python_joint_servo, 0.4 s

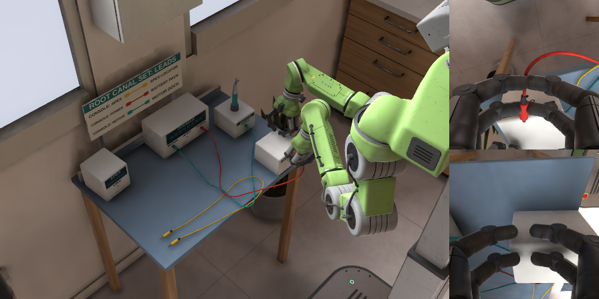R joints -5 7 50 40 157 116 -31, 568 -88 77, 1 27 -96, -100 2 0, 12, tips 18 -14 131, 18 14 131, -18 15 129, -18 -13 129. L joints -35 -19 56 72 132 127 61, 418 -21 88, 13 -2 -99, 31 95 2, 0, tips 18 7 130, 18 -3 128, -18 -10 131, -18 10 131. Torso joints 742. Base. Camera -259 1039 1445, 48 -49 -73, -71 -70 0
right.servo_j([-0.087, 0.123, 0.868, 0.698, 2.736, 2.028, -0.545])
right.gripper.move(0.012)
right.move_thumb(0.018, -0.014, 0.131)
right.move_index(0.018, 0.014, 0.131)
right.move_middle(-0.018, 0.015, 0.129)
right.move_ring(-0.018, -0.013, 0.129)
left.servo_j([-0.608, -0.340, 0.970, 1.261, 2.298, 2.220, 1.063])
left.gripper.move(0.000)
left.move_thumb(0.018, 0.007, 0.130)
left.move_index(0.018, -0.003, 0.128)
left.move_middle(-0.018, -0.010, 0.131)
left.move_ring(-0.018, 0.010, 0.131)
torso.move(0.742)
base.move(0.000, 0.000, 0.000)

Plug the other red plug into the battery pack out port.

right.servo_j([-0.090, 0.130, 0.849, 0.690, 2.737, 2.007, -0.534])
right.move_middle(-0.018, 0.013, 0.133)
right.move_ring(-0.018, -0.016, 0.134)
left.servo_j([-0.599, -0.196, 0.812, 1.144, 2.375, 2.185, 1.347])
left.move_thumb(0.018, -0.008, 0.118)
left.move_index(0.018, 0.017, 0.113)
left.move_middle(-0.018, 0.018, 0.110)
left.move_ring(-0.018, -0.019, 0.110)
